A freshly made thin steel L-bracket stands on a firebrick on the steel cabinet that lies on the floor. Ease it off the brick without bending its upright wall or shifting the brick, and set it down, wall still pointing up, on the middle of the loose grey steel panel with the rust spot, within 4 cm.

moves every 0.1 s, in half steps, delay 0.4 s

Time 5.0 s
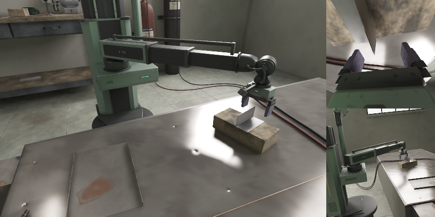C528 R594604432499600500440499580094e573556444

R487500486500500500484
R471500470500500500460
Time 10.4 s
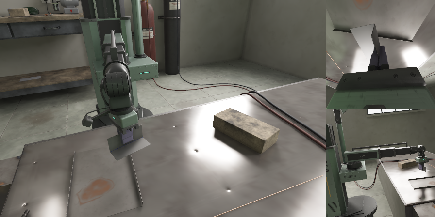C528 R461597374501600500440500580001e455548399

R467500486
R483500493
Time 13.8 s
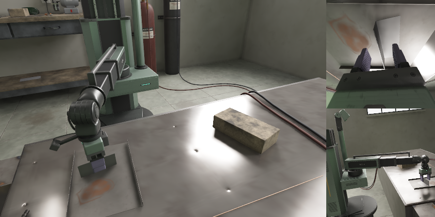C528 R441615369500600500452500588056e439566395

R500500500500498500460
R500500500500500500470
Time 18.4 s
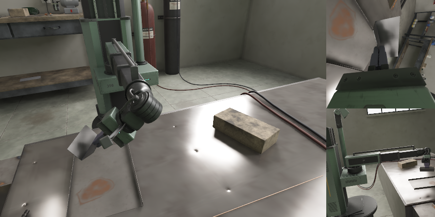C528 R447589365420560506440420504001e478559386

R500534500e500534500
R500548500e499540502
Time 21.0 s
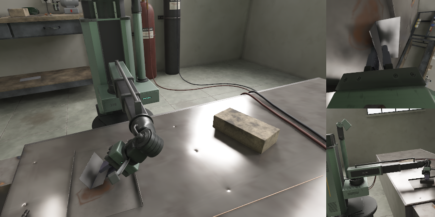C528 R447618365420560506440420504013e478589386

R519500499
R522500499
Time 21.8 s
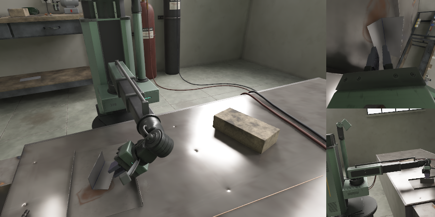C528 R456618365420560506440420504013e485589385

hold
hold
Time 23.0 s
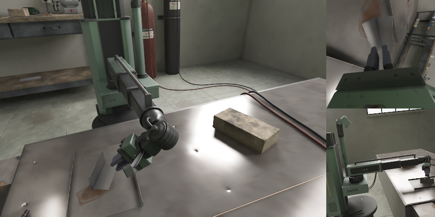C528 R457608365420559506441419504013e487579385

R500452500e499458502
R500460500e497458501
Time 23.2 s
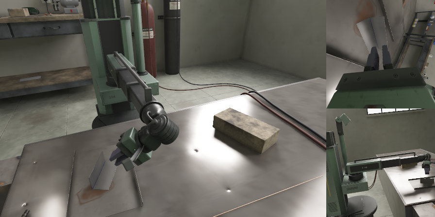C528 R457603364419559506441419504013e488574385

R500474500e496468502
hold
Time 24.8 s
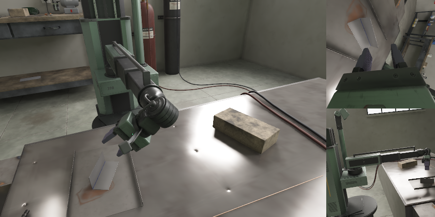C528 R457592365420560506440420504050e487563385

hold
hold
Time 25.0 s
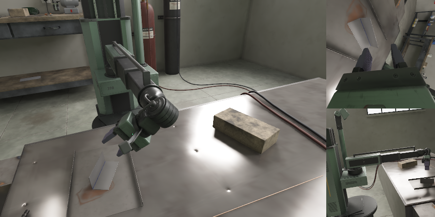C528 R457592365420560506440420504050e487563385

hold
hold
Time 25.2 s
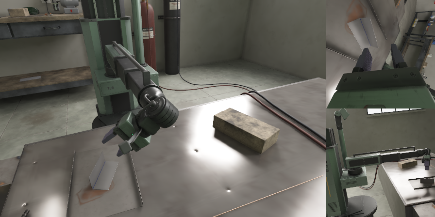C528 R457592365420560506440420504050e487563385

hold
hold
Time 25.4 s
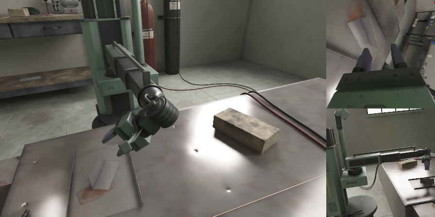C528 R457592365420560506440420504050e487563385

hold
hold
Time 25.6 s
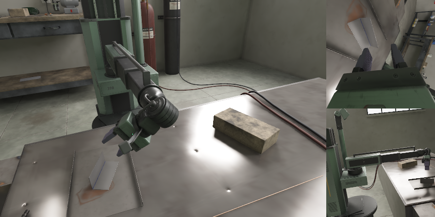C528 R457592365420560506440420504050e487563385

hold
hold
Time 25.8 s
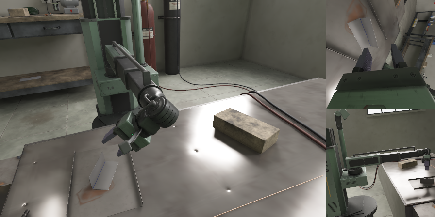C528 R457592365420560506440420504050e487563385

done
